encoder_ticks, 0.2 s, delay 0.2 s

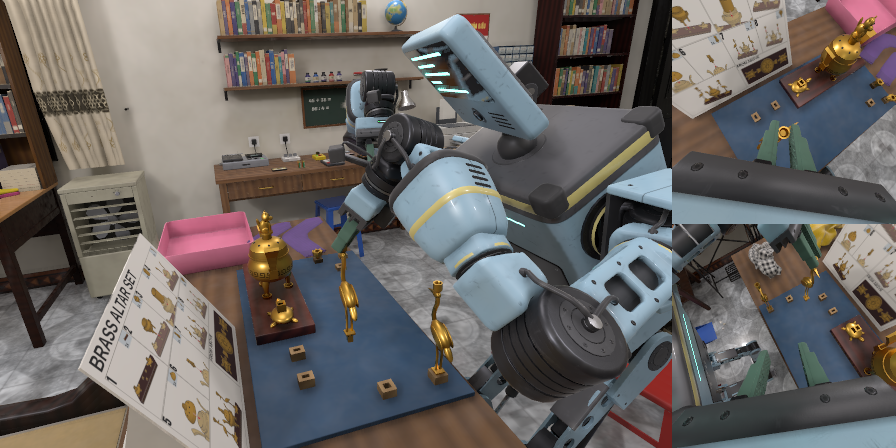R joints 145 56 -66 127 -56 79 8, 360 -131 342, 16 55 -82, 96 -28 0, 40. L joints 116 25 -51 111 76 -98 -147, 513 40 272, 39 -41 -82, -71 -70 1, 15. Torso joints 326. Base. Camera 695 637 533, -26 -90 -34, -95 29 -5
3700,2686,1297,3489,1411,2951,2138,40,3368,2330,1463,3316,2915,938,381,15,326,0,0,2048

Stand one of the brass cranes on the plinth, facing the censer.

3700,2687,1297,3490,1411,2950,2138,40,3439,2152,1406,3075,2851,981,333,0,326,0,0,2048
